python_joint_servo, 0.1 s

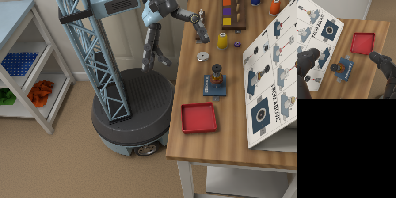R joints 85 10 9 141 -13 -20 131, 228 -574 222, 27 -70 -66, -90 5 -42, 106, tips 0 -70 176, 30 125 157, 0 60 178, -30 125 157. Torso joints 523. Camera 74 -1185 767, 1 65 -76, 96 -22 -17
arm.servo_j([1.480, 0.178, 0.157, 2.457, -0.234, -0.341, 2.287])
arm.gripper.move(0.106)
arm.move_thumb(0.000, -0.070, 0.176)
arm.move_index(0.030, 0.125, 0.157)
arm.move_middle(0.000, 0.060, 0.178)
arm.move_ring(-0.030, 0.125, 0.157)
torso.move(0.523)

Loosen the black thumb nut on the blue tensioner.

arm.servo_j([1.368, 0.181, 0.102, 2.404, -0.041, -0.192, 2.232])
arm.gripper.move(0.089)
arm.move_thumb(0.000, -0.062, 0.175)
arm.move_middle(0.000, 0.049, 0.178)
